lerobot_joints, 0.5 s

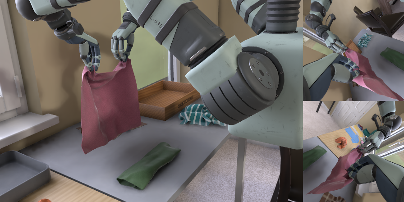R joints 140 16 37 81 -4 -55 -67, 525 -28 1053, 2 4 -100, 5 100 4, 0, tips 13 40 101, 18 47 104, 3 49 104, -10 44 102. L joints 141 9 -6 71 -70 -51 -33, 521 128 1052, -1 -5 -100, -6 100 -5, 0, tips 14 -39 102, 18 -49 105, 3 -48 104, -11 -45 102. Torso joints 643. Base. Camera -79 681 1223, 55 -77 -33, -82 -57 -4
{"right_j1.pos": 139.5, "right_j2.pos": 16.3, "right_j3.pos": 36.6, "right_j4.pos": 80.5, "right_j5.pos": -4.5, "right_j6.pos": -55.0, "right_j7.pos": -66.8, "right_grip.pos": 0, "right_thumb_x.pos": 12.8, "right_thumb_y.pos": 40.0, "right_thumb_z.pos": 100.9, "right_index_x.pos": 18.2, "right_index_y.pos": 46.9, "right_index_z.pos": 104.5, "right_middle_x.pos": 2.9, "right_middle_y.pos": 49.2, "right_middle_z.pos": 104.2, "right_ring_x.pos": -10.2, "right_ring_y.pos": 44.2, "right_ring_z.pos": 102.5, "left_j1.pos": 141.0, "left_j2.pos": 8.8, "left_j3.pos": -5.9, "left_j4.pos": 71.3, "left_j5.pos": -70.3, "left_j6.pos": -51.1, "left_j7.pos": -33.1, "left_grip.pos": 0, "left_thumb_x.pos": 13.6, "left_thumb_y.pos": -38.5, "left_thumb_z.pos": 101.8, "left_index_x.pos": 18.4, "left_index_y.pos": -49.0, "left_index_z.pos": 104.8, "left_middle_x.pos": 3.2, "left_middle_y.pos": -47.6, "left_middle_z.pos": 104.2, "left_ring_x.pos": -10.7, "left_ring_y.pos": -45.1, "left_ring_z.pos": 102.1, "t1.pos": 643.1, "forward.pos": 0.0, "left.pos": 0.0, "turn_left.pos": 0.0}

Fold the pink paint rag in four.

{"right_j1.pos": 141.0, "right_j2.pos": 17.2, "right_j3.pos": 36.2, "right_j4.pos": 83.4, "right_j5.pos": -4.4, "right_j6.pos": -53.7, "right_j7.pos": -66.9, "right_grip.pos": 0, "right_thumb_x.pos": 15.1, "right_thumb_y.pos": 51.7, "right_thumb_z.pos": 95.2, "right_index_x.pos": 17.1, "right_index_y.pos": 37.3, "right_index_z.pos": 100.5, "right_middle_x.pos": 3.7, "right_middle_y.pos": 45.1, "right_middle_z.pos": 102.3, "right_ring_x.pos": -10.2, "right_ring_y.pos": 44.1, "right_ring_z.pos": 102.5, "left_j1.pos": 142.6, "left_j2.pos": 8.1, "left_j3.pos": -7.9, "left_j4.pos": 74.6, "left_j5.pos": -70.7, "left_j6.pos": -49.5, "left_j7.pos": -35.0, "left_grip.pos": 0, "left_thumb_x.pos": 14.7, "left_thumb_y.pos": -52.1, "left_thumb_z.pos": 95.2, "left_index_x.pos": 17.1, "left_index_y.pos": -38.4, "left_index_z.pos": 100.5, "left_middle_x.pos": 3.5, "left_middle_y.pos": -43.3, "left_middle_z.pos": 102.3, "left_ring_x.pos": -10.7, "left_ring_y.pos": -45.0, "left_ring_z.pos": 102.1, "t1.pos": 643.1, "forward.pos": 0.0, "left.pos": 0.0, "turn_left.pos": 0.0}
